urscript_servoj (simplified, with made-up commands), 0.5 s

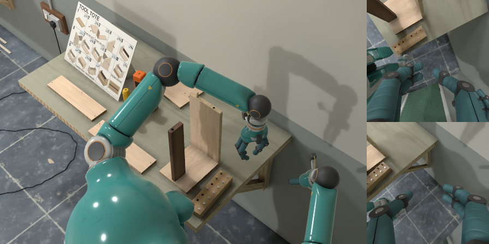R joints 77 48 -47 80 -90 76 -110, 586 -94 215, 22 48 -85, 91 -42 -1, 60, tips 0 -39 146, 12 38 147, -12 38 147. L joints 130 42 -105 84 -52 80 45, 460 51 295, -2 4 -100, 97 -23 -2, 18, tips 0 18 146, 12 -17 147, -12 -17 147. Torso joints 485. Base. Camera -202 -713 1605, 31 58 -76, 86 -50 -3
right: servoj([1.3507, 0.8291, -0.8257, 1.4005, -1.5669, 1.3210, -1.9257])
right: rq_move(134)
right: set_thumb([0.000, -0.039, 0.146])
right: set_index([0.012, 0.038, 0.147])
right: set_middle([-0.012, 0.038, 0.147])
left: servoj([2.2700, 0.7289, -1.8381, 1.4699, -0.9012, 1.4043, 0.7770])
left: rq_move(219)
left: set_thumb([0.000, 0.018, 0.146])
left: set_index([0.012, -0.017, 0.147])
left: set_middle([-0.012, -0.017, 0.147])
set_torso([0.485])
set_base([0.000, 0.000, 0.0000])

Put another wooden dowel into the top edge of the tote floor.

right: servoj([1.3499, 0.8273, -0.8267, 1.3992, -1.5672, 1.3203, -1.9258])
right: rq_move(133)
left: servoj([2.1801, 0.6891, -1.9296, 1.6502, -1.0036, 1.1331, 0.9970])
left: set_thumb([0.000, 0.018, 0.145])
left: set_middle([-0.012, -0.016, 0.147])
